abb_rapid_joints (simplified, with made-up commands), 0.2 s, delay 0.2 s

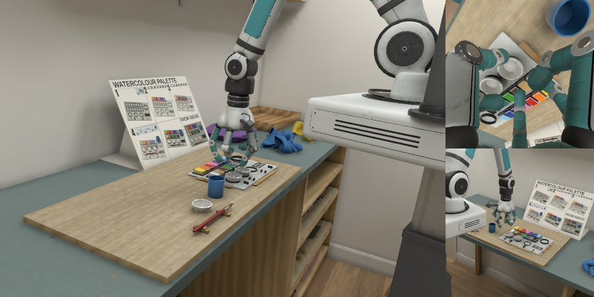R joints -11 29 130 0 20 8, 439 75 98, 0 0 -100, 100 6 0, 54, tips 0 -35 146, 26 -8 108, 20 28 147, -21 28 147, -26 -8 109. Torso joints 778. Base. Camera -186 875 406, 62 -74 -27, -75 -65 9
MoveAbsJ [-11.1,29.0,130.4,-0.5,20.3,8.2], v10, fine, tool0;
g_MoveTo 53.8;
Set_thumb [0.0,-34.8,146.2];
Set_index [25.8,-8.4,108.4];
Set_middle [20.4,28.2,146.9];
Set_ring [-20.6,28.4,146.9];
Set_little [-25.9,-8.3,108.6];
Set_torso [778.5];
Set_base [0.0,0.0,0.0];

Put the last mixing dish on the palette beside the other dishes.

MoveAbsJ [-28.4,28.9,129.8,0.2,21.0,37.1], v400, fine, tool0;
Set_thumb [0.0,-35.5,146.4];
Set_index [25.4,-7.9,108.5];
Set_middle [20.6,28.4,147.0];
Set_ring [-21.0,29.0,146.3];
Set_little [-26.0,-8.3,108.5];
